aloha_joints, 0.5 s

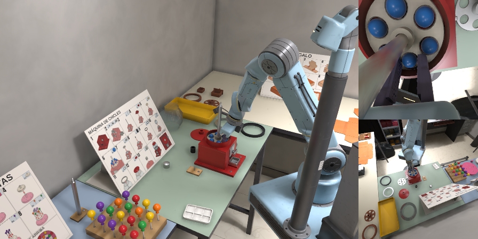R joints -68 28 -51 134 60 31 98, 411 190 131, 21 16 -96, 60 -80 0, 25. Torso joints 510. Base. Camera -616 843 918, 80 -33 -50, -38 -92 0
[-1.192, 0.486, -0.883, 2.346, 1.044, 0.542, 1.703, 0.35, 0.510, 0.000, 0.000, 0.000]

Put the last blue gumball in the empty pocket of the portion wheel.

[-1.163, 0.482, -0.861, 2.339, 1.034, 0.551, 1.645, 0.34, 0.510, 0.000, 0.000, 0.000]
